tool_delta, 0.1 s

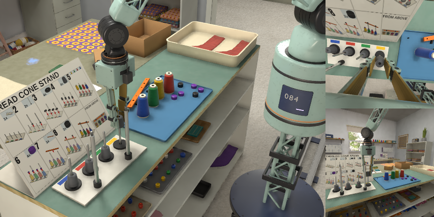R -155 798 1167, 0 100 0, 54 0 84, 36. Base. Camera 931, 0 54 84, 100 -1 0

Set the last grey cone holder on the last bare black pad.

R500500537500500500496 B500500500
